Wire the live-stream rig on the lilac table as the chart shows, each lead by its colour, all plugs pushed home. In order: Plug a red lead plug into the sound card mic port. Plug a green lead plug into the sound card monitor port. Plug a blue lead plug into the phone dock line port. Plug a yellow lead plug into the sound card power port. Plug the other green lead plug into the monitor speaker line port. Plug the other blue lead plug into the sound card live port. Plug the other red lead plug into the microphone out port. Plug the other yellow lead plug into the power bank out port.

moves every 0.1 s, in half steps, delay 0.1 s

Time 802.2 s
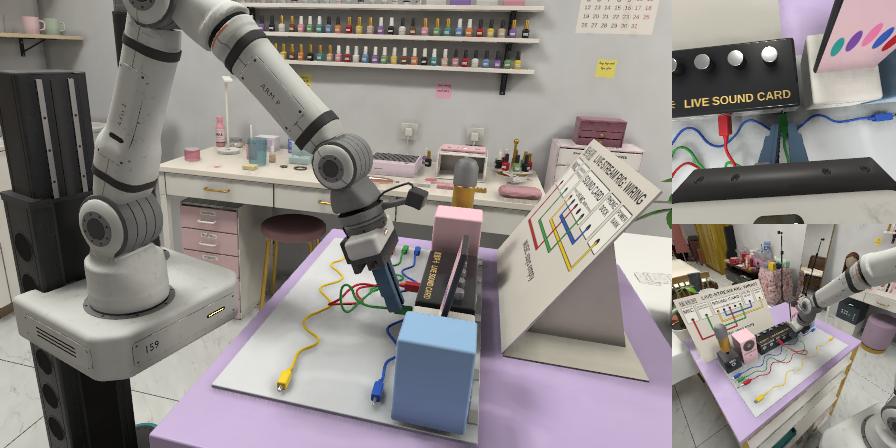C519 R527587422539591489472500404011e436480456

R512502497
R516502495
R517502494
R519504492
R522504493
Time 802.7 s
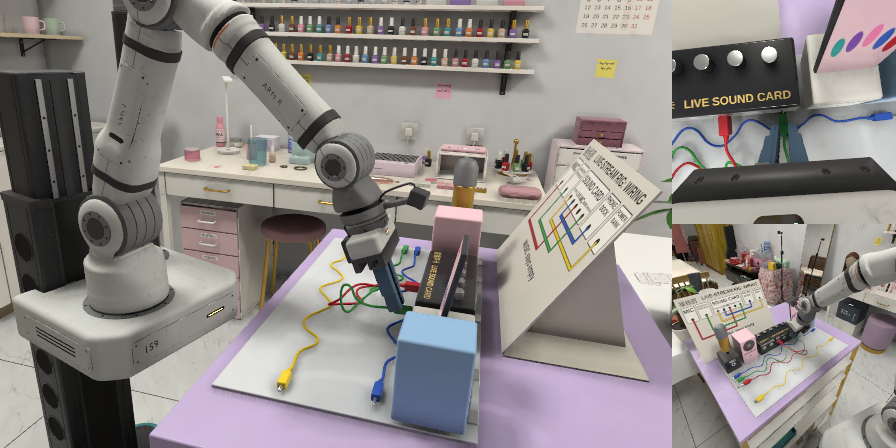C519 R527587422538592489472500404011e436480456

R523504492
R523504492
R520504494
hold
R516504495
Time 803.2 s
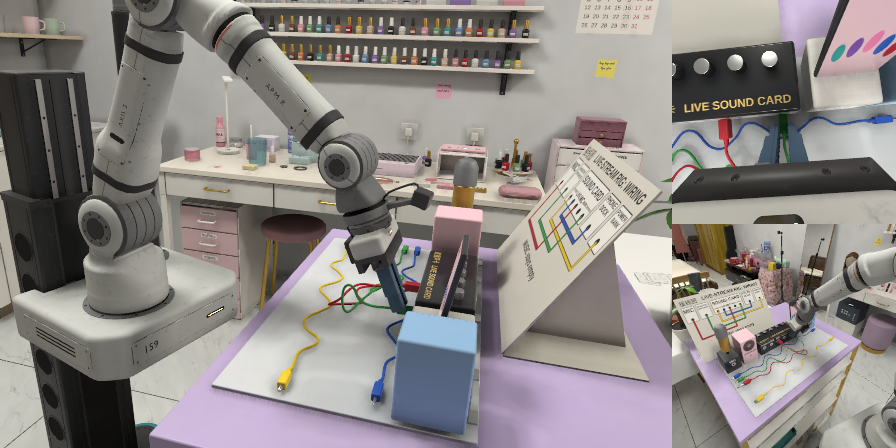C519 R528587422538592489472500404011e437480456

R509504496
R508504497
hold
hold
R502502499500500500500
hold
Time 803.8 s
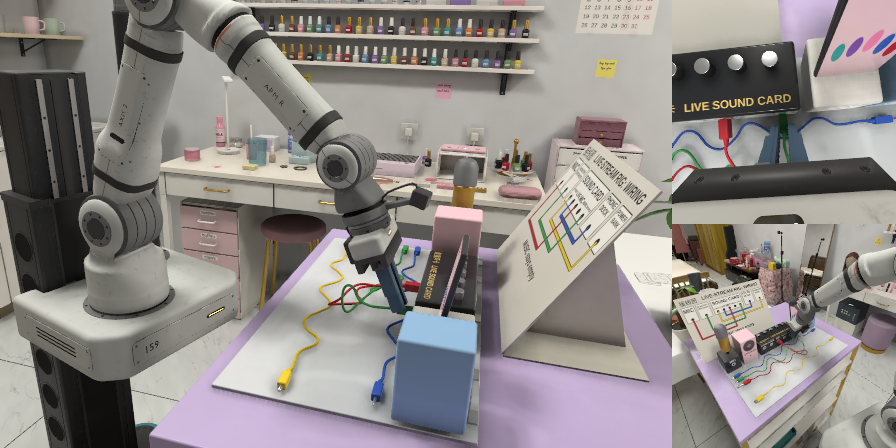C519 R528587422539591489472500404011e437480456

hold
hold
R500500500500500500500
hold
hold
hold
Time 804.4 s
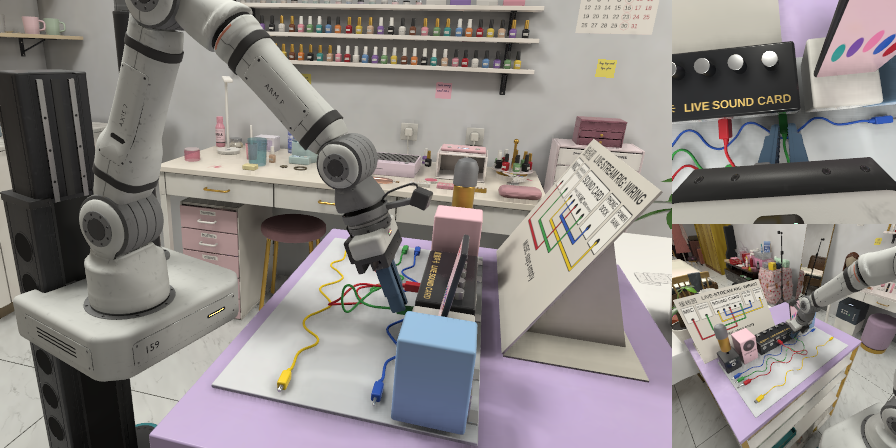C519 R528587422538592489473500404011e436480456

R500500500500500500540
R500500500500500500540
R500500500500500500540
R500500500500500500540
R500500500500500500532
hold
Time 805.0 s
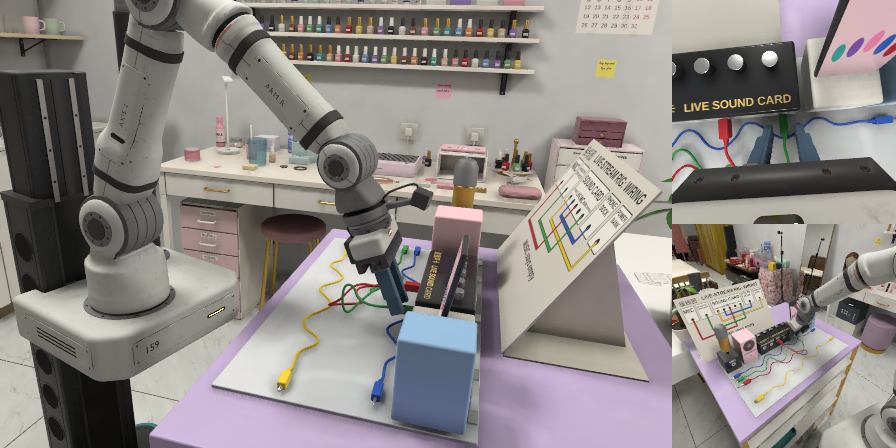C519 R528587422538592489473500404033e436480456

hold
hold
hold
R492488503498502497500
R482474505500506496500
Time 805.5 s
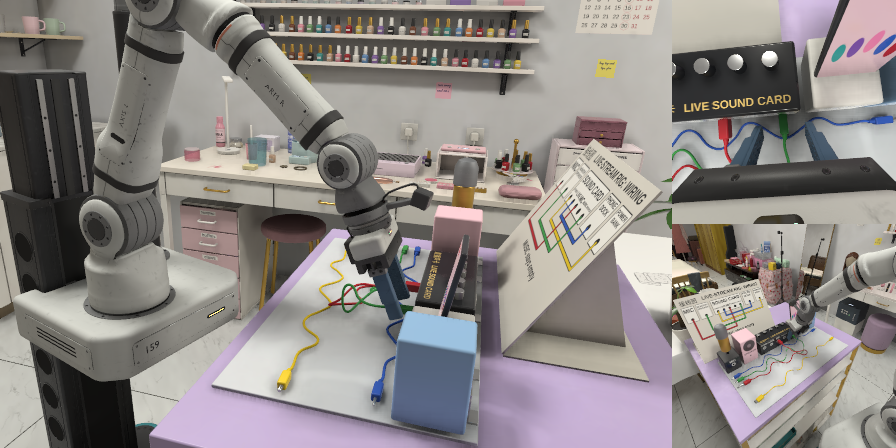C519 R528587421538592489473500404056e437480456

R467464500501516497500
R460464490500528500500
R464474485501542502500
R475484483501558502500
R483496480501566502500
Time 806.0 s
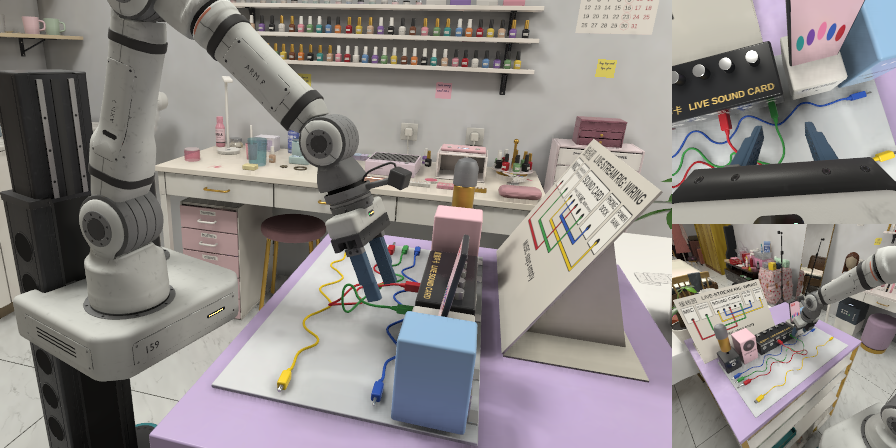C519 R520580420537591481454501411056e427477460

R483500478503568501500
R483502473503570501500
R483504473501570502500
R486506475501568502500
R489508476503568501500
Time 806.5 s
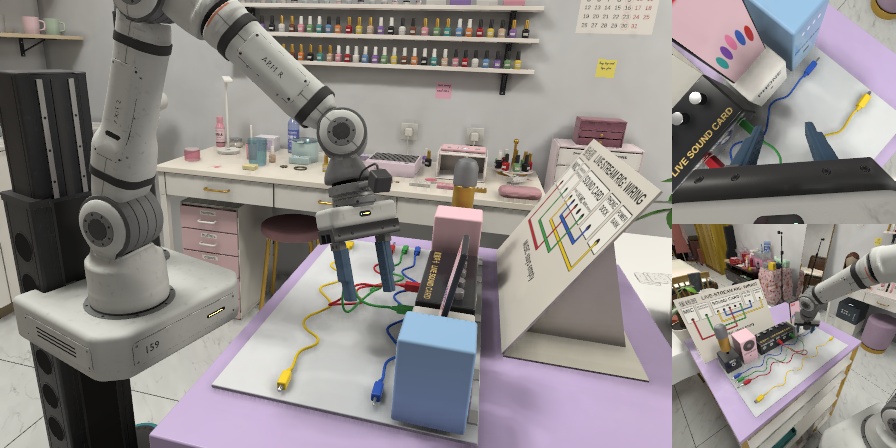C519 R515580414519592466411501455056e431478460

R493520464503564501500
R497536447501558502500
R502542444500546500500
R506538453500532500500
R504524473500518500500
